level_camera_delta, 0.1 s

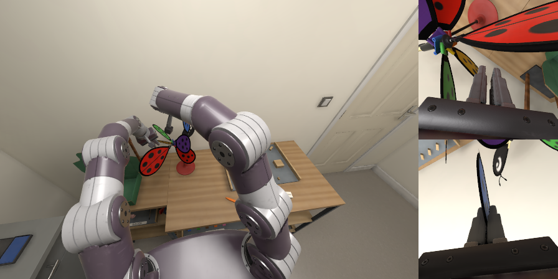R -109 351 541, 12 67 73, -99 2 15, 7. L -314 588 574, 13 93 36, -85 29 -43, 12. Base. Camera 934, 0 69 72, 100 0 0

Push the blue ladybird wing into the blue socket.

R447511520501480500493 L500500500 B500500500
